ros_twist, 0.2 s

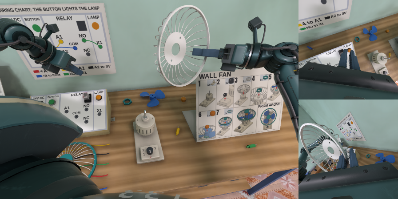R 527 161 375, -16 98 -9, 92 11 -38, 10. L 330 544 276, 59 10 -80, 16 -99 -1, 9. Base. Head 34 41. Camera 99 48 546, 62 43 -66, 57 -82 0

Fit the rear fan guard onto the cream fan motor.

right_twist: {linear: {x: -0.044, y: 0.017, z: -0.057}, angular: {x: -0.33, y: 0.41, z: -0.16}}
right_gripper: {position: 0.000}
left_twist: {linear: {x: 0.000, y: 0.000, z: 0.000}, angular: {x: 0.00, y: 0.00, z: 0.00}}
left_gripper: {position: 0.009}
cmd_vel: {linear: {x: 0.000, y: 0.000}, angular: {z: 0.00}}
head: {pan: 0.00, tilt: 0.00}
